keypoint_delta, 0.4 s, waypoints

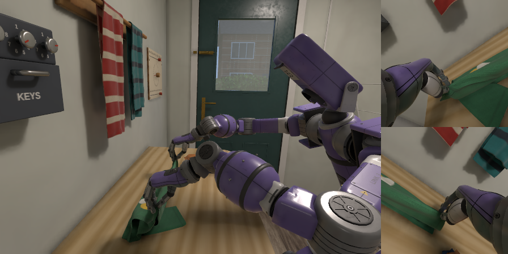R -64 348 894, -27 96 2, -96 -27 7, 0, tips 15 44 122, 24 54 125, 4 55 124, -12 50 122. L -92 349 527, -27 96 2, 96 27 -7, 0, tips 16 -43 123, 24 -55 125, 4 -54 125, -13 -50 122. Base. Camera 449, 0 21 98, 100 -2 0

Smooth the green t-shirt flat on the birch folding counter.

R520521498503501501503502501t504523488i495486493m500494497r500500500 L521521498504501501503502501t502477488i496517493m500507497r500500500 B500500500
